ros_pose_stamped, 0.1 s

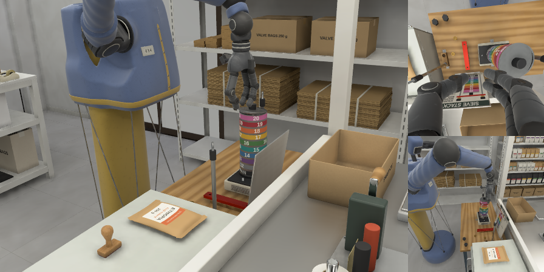R 735 -250 1141, -1 0 -100, 16 99 0, 30, tips 0 -27 176, 15 26 178, -15 26 179. Base. Camera 1409 -1474 1556, -53 77 -36, 83 55 -4
pose: {position: {x: 0.7350, y: -0.2505, z: 1.1411}, orientation: {x: -0.080, y: -0.997, z: 0.000, w: 0.004}}
gripper: {position: 0.0302}
thumb: {thumb_x: 0.0000, thumb_y: -0.0269, thumb_z: 0.1762}
index: {index_x: 0.0152, index_y: 0.0259, index_z: 0.1782}
middle: {middle_x: -0.0152, middle_y: 0.0258, middle_z: 0.1786}
base: {forward: 0.0000, left: 0.0000, turn_left: 0.000}

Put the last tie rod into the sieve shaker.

pose: {position: {x: 0.7396, y: -0.2947, z: 1.1343}, orientation: {x: 0.064, y: -0.998, z: 0.003, w: 0.001}}
gripper: {position: 0.0305}
thumb: {thumb_x: 0.0000, thumb_y: -0.0277, thumb_z: 0.1763}
index: {index_x: 0.0152, index_y: 0.0260, index_z: 0.1779}
middle: {middle_x: -0.0152, middle_y: 0.0257, middle_z: 0.1786}
